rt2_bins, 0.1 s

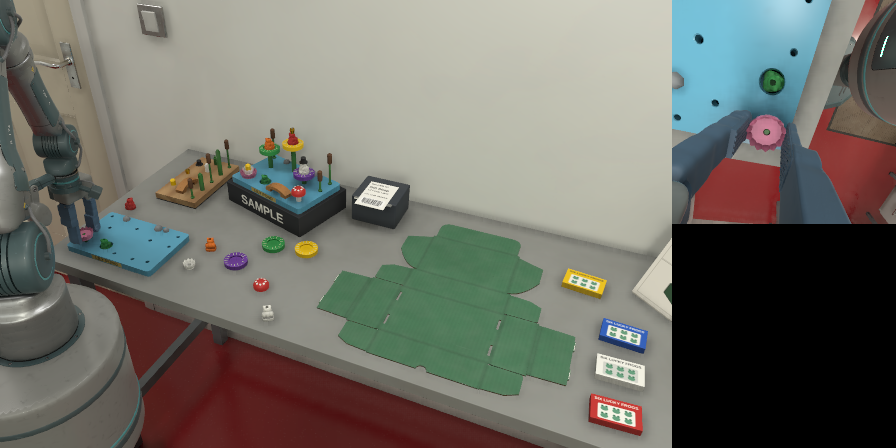R 325 217 43, -9 0 -100, -100 -2 9, 41. Base. Camera -438 -874 901, 73 37 -57, 45 -89 -1

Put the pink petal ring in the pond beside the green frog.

0 128 128 125 128 128 128 166 128 128 128
